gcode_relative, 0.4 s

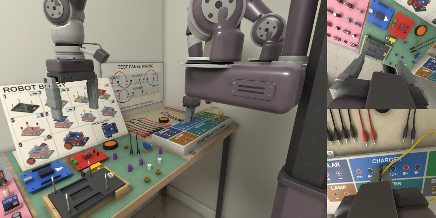R 357 -141 62, 15 3 -99, 16 -99 0, 11. L 309 401 233, 1 0 -100, 30 -95 0, 94. Base. Camera -158 550 358, 68 -68 -27, -70 -71 1

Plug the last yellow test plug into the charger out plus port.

T1 G91 G1 X-0.1 Y0.7 Z0.9 A0.0 B0.2 C0.0 S25.6
